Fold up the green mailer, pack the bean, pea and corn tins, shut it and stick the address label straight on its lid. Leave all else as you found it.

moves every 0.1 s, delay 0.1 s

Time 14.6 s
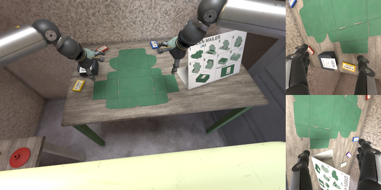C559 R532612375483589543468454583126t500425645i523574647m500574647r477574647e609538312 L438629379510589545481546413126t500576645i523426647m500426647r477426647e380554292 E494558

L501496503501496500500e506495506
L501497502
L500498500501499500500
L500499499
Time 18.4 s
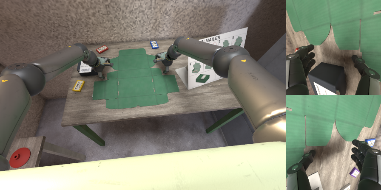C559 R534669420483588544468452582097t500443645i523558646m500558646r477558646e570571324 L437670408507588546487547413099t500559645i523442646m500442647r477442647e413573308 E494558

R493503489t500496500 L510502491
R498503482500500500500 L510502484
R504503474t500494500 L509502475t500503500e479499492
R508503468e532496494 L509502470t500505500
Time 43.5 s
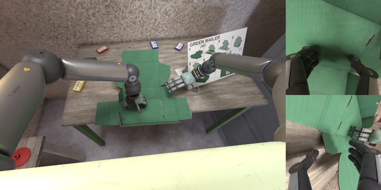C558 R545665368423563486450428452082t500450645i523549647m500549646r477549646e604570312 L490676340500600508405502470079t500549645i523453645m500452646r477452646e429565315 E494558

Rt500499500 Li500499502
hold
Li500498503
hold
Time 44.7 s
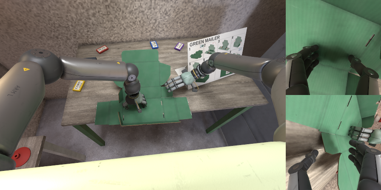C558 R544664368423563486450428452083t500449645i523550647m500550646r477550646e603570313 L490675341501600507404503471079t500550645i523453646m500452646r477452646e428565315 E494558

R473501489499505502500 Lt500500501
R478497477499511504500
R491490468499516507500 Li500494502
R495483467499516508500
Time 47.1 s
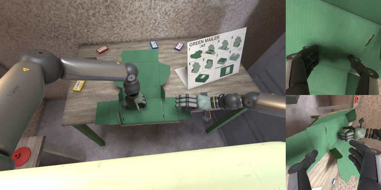C558 R554657328415548520451413500084t500448645i523550647m500550646r477550646e640563265 L489675341501600508404503471079t500549645i523453647m500452646r477452646e428565316 E494558

R503513450495515505500 Lt500502500
R492509462496512504500
R480506475497507503500
R469503489499503502500e496513507
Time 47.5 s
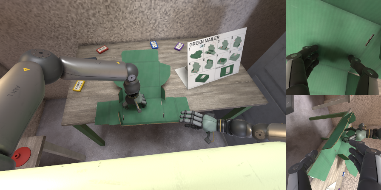C558 R554661311417545532457411514084t500448645i523550647m500550646r477550646e641562259 L489675341501600508404503471079t500549645i523452647m500452646r477452646e428565316 E494558

R466502497 Li500490501
R477500501 Lt500503501
hold
hold
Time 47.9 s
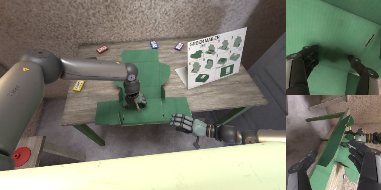C558 R543662308417544534460410516084t500448645i523550647m500550646r477550646e640567262 L489675341501600507404503471079t500549645i523452647m500452646r477452646e428565316 E494558

hold
R499500500
Lt500503500i500489501
Lt500504500
R499501501
hold
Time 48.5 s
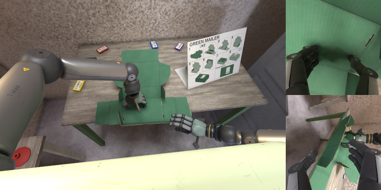C558 R542662308417544534460410516084t500448645i523550647m500550646r477550646e640567262 L489675341501600507404503471079t500549645i523453647m500452646r477452646e428565316 E494558

hold
Li500488501
hold
R498499508
R496497524 Li500488500
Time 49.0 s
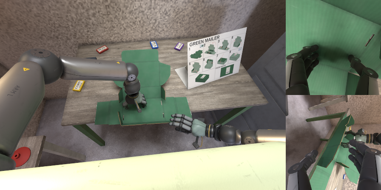C558 R542662308417544534460410516084t500448645i523550647m500550646r477550646e640567262 L489675341501600507404503471079t500549645i523453647m500452646r477452646e428565316 E494558

R493495535500496500500 Lt500504500
R489491537500489500500 Li500487500
R483488535500483500500
R475489527499482500500
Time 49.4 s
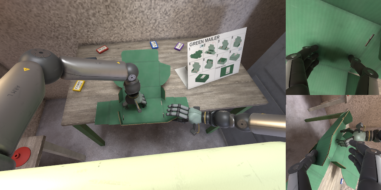C558 R538659323412543521458410510084t500448645i523550647m500550646r477550646e636570270 L489675341500600507404503471079t500549645i523453646m500452646r477452646e428565316 E494558

R467492517498483501500
R463497506497485503500 Lt500505500
R463502496496487504500e479515528
R469506488495490505500e481514522
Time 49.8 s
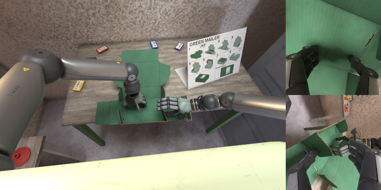C558 R525657327409541501459409504084t500447645i523550647m500550646r477550646e631575280 L489675341500600507404503471079t500549645i523453646m500452646r477452646e428565316 E494558

R480505488495493504500 Li500486501
R494500494498498501500t500502499
R508494504502503498500
R522492510505508496500
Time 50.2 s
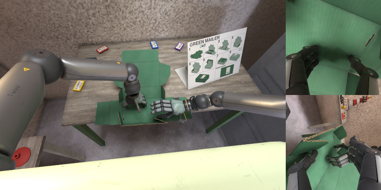C558 R520657324408538494461408505083t500449645i523550647m500550646r477550646e627577285 L490675341501600507404503471079t500549645i523453646m500452646r477452646e429565316 E494558

R531493510506511495500
R535499502505513496500
R539501492503516497500t500502500i500497500m500497500r500497500
R541498479501519499500t500502501i500498500m500498500r500498500 Li500485500
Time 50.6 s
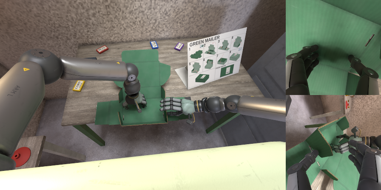C558 R535656325411544515457410507082t500450644i523550647m500550646r477550646e636570273 L489675341501600507404503471079t500549645i523453647m500452646r477452646e428565316 E494558

R542498471500521500500t500511500i500494500m500494500r500494500
R542504468500522500500t500501501i500498500m500498500r500498500
R536516472500521500500t500502500i500495500m500495500r500495500 Lt500506500
R528532479500520500500t500500501i500495500m500495500r500495500 Li500485500
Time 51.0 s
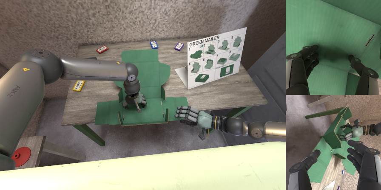C558 R552657314419544539460410519073t500455645i523546647m500546646r477546646e641561261 L489675341501600508404503471079t500549645i523452646m500452646r477452646e428565316 E494558

R522543484501518500500t500502500i500495500m500495500r500495500
R520547485501517500500i500495500m500495500r500495500 Li500485500
R518547487500516500500t500504500i500495500m500495500r500495500e485544500
R514546490500514500500t500504500e482544499
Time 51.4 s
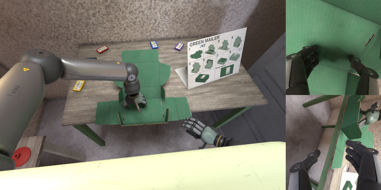C558 R563676308432544559467410529067t500455645i523540647m500540646r477540646e639572258 L489675341501600507404503471079t500549645i523452646m500452646r477452646e428565316 E494558

R508543496501510500500t500505500e480542497
R502540501t500501500i500499500m500499500r500499500
R499532504t500508499i500495500m500495500r500495500
R499516503t500501500i500499500m500499500r500499500
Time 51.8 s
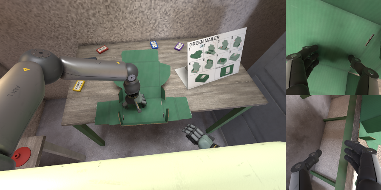C558 R566696306439543567472410532060t500459645i523537647m500537646r477537646e629593257 L489675341501600507404503471079t500549645i523452646m500452646r477452646e428565316 E494558

Rt500503500i500498500m500498500r500498500 Li500484500
Rt500499500i500502500m500502500r500502500
hold
hold
R498500514
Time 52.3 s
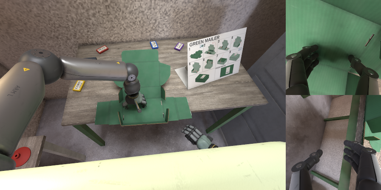C558 R566697307440543567471410532057t500461645i523536647m500536646r477536646e629594257 L489675341501600507404503471079t500549645i523452646m500452646r477452646e428565316 E494558

R498500527
R497500531
R498499529 Lt500507500
R499491521
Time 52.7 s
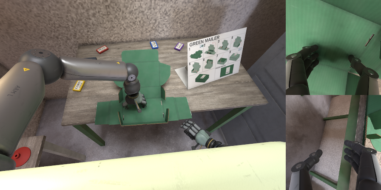C558 R565697317440543567471410532058t500461645i523537647m500537646r477537646e628594261 L489675341501600507404503471079t500549645i523452646m500452646r477452646e428565316 E494558

R501484512
R502479505
R502476502500500499500
R500472501501497498500
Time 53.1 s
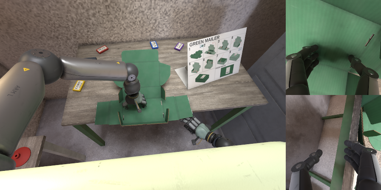C558 R566689322440543567471410532058t500461645i523537647m500537646r477537646e632586261 L489675341501600507404503471080t500550645i523452646m500452646r477452646e428565316 E494558

R497468501503493497500 Li500483500
R496465504506487495500
R493466505509482493500
R491469507512477491500
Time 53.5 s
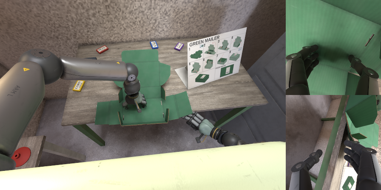C558 R565677322435543563463410524058t500461645i523537647m500536647r477537646e637576261 L489675341501600507404503471080t500550645i523452646m500452646r477452646e428565316 E494558

R489473509513473491500
R487477512511472493500 Lt500506500
R483480516506472495500
R477484521497474499500m500502500e492499528
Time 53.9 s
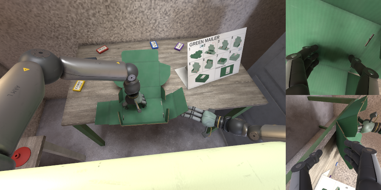C558 R560665326420543543449415490058t500461645i523537647m500536647r477537646e639566263 L489675341501600507404503471080t500550645i523452646m500452646r477452646e428565316 E494558

R473487524488476502500
R471488524484482502500m500501500
R471489520484490500500
R471488517486494498500 Lt500505501
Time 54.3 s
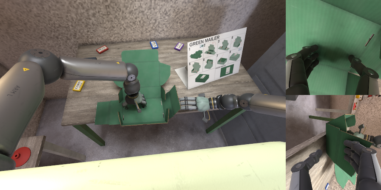C558 R550659333411544508455412484059t500461645i523536646m500537646r477537646e634568277 L489675341501600507404503471080t500550645i523452646m500452646r477452646e428565316 E494558

R471488514487497496500
R468493507492499492500
R464499501498499488500i500502500 Lt500505500
R465504498501500485500
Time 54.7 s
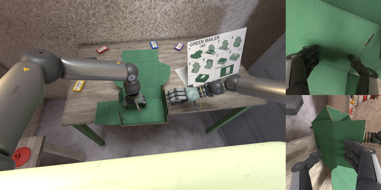C558 R537654339414550495450414496059t500461645i523536646m500537646r477537646e628569288 L489675341500600507404502471080t500550645i523452647m500452646r477452646e428565316 E494558

R468507498501500483500m500500501
R472509499501500484500
R477510499501500487500e484499520
R486507499501500492500i500499500
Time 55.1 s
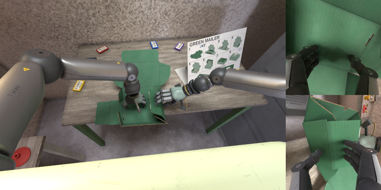C558 R523658338429570495430429495058t500461645i523538646m500536647r477537646e621569298 L489675341500600507404503471080t500550645i523452647m500452646r477452646e429565316 E494558

R498503500500500498500t500501500i500499500 Li500483499
R515495501499500509500 Lt500504499
R530489502498500518500
R541492503498501520500m500499499
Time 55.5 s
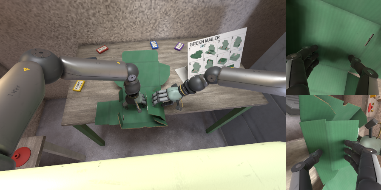C558 R524657338428570495430428495059t500461645i523537646m500538647r477537646e623568296 L490675341500600507404502471080t500550645i523452646m500452646r477452646e429565316 E494558

R543498503499501518500
R543504503500500513500m500499499
R542507503500500507500 Li500484500
R540508503500500498500 Lt500504501
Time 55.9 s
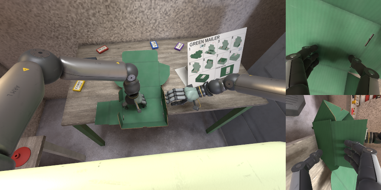C558 R543656339413549494452413496057t500462645i523537646m500537646r477537646e629569286 L489675341501600507404503471080t500550644i523451646m500452646r477452646e428565316 E494558

R537505503501500489500t500499500i500501500m500501500
R535498503501500481500
R530489502501500476500t500498500i500502500m500502500r500502500
R521472502501500476500t500497500i500502500m500503500r500503500
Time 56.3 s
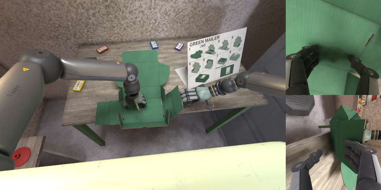C558 R560657340424565495435424496058t500461645i523537646m500537646r477537646e633561283 L489675341500600507404503471080t500550645i523451646m500452646r477452646e428565316 E494558

R511459501501500479500t500498500m500502500r500502500e508473494
R506452502501499480500t500496500i500504500m500504500r500504500e504474496
R504456501501499483500e501479500
R502473501500500490500e500490503
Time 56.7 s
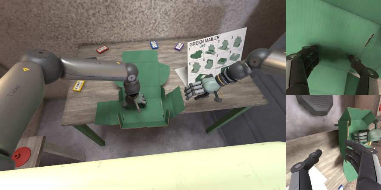C558 R566642341445584497417445494062t500459645i523539646m500539646r477539646e635552281 L489675341500600507404502471080t500550645i523451646m500452646r477452646e428565316 E494558

R501491501500500496500e500497504
Li500485500
R499499501
L499512499i500485501
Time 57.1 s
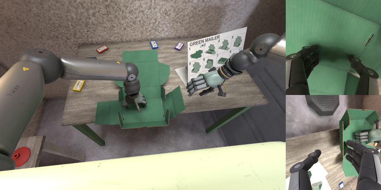C558 R567635341453588498412453494067t500457645i523542646m500542646r477542646e636548281 L489675341500600507404502471080t500550645i523451646m500452646r477452646e428565316 E494558

L500504500501499501500
R495499500500500499500t500498500i500501500m500502500r500501500 L500494500500500500500t500505500
R475491498500500493500t500496500i500503500m500504500r500503500 L499481500t500501500
R454482495501500487500t500498500i500501500m500501500r500501500 L495466498t500499500i500489498
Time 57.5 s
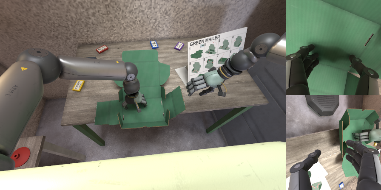C559 R565635340455589497411455495068t500456645i523542646m500542646r477542646e634548283 L489673340501600507404503471083t500553645i523438647m500452646r477452646e426562315 E494558

R442482494502502484500t500496500i500504500m500504500r500504500 L484453496501500501500t500498500i500498499m500499500r500499500e484468502
R440489496502504483500t500496500i500504500m500504500r500504500 L475448496502501500500t500501500i500506500m500497500r500497500
R442503500502507484500 L470457496506509493500t500502500i500514500m500495500r500495500
R444516504503509487500e438498556 L468473495509519485500i500512500
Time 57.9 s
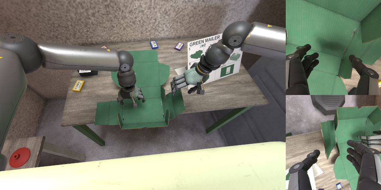C558 R545630339474597500403474496075t500453645i523545646m500546646r477545647e622546300 L483656340500600509404503472083t500552645i523435647m500452646r477452647e418552315 E494558

R447523505504511488500e432494549 L470489495511524481500
R450526505504511488500e425493543 L473499495512526479500
R460532503503509491500 L475505495513526478500
R472538502503506495500 L476506496513526477500
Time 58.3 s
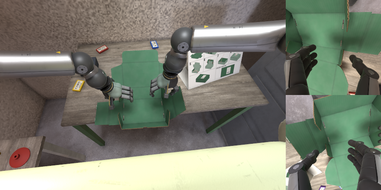C559 R521641342497600507401496512079t500451645i523547646m500548646r477547646e587546324 L471649338536591519407534512088t500554645i523447647m500448646r477448647e380553292 E494558

R484543500502503498500e469525508 L477507497513526477500
R494543499e481523503 L478506499513526478500
R497544499e487526500 L478507499513526478500
R497544499e490533497 L478507498513524479500
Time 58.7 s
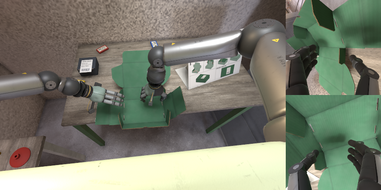C558 R514657342501600509401499517079t500451645i523547646m500548646r477547646e578553326 L463651338567573515431554548088t500554645i523447647m500447646r477447646e370557279 E494558

R498531499 L486504498508515487500
R500519498
R502513498
R502513498500500500500
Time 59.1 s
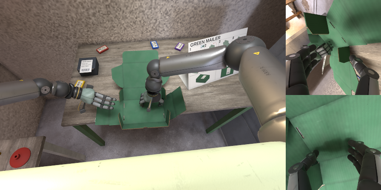C559 R513673342500600509401499517079t500451645i523547646m500548646r477547646e575565325 L457653337583556505456559568089t500554645i523447647m500447646r477447646e370561277 E494558

R501513499
R502514499
R503514499i500503502 L501501500500500500500
Ri500504502 L501501501
